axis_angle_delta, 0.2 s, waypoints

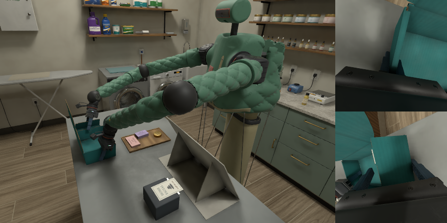R 965 -95 70, 28 53 -80, 26 -84 -47, 100. L 885 159 22, 38 11 -92, 29 -96 0, 9. Base. Camera 782 1048 715, -26 -86 -44, -96 28 3

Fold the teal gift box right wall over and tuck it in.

right position: -0.5 1.7 1.7; gripper: 10.0
left position: 0.1 0.1 -0.5; rotation: 0.25 -0.96 0.14 1.3; gripper: 0.7
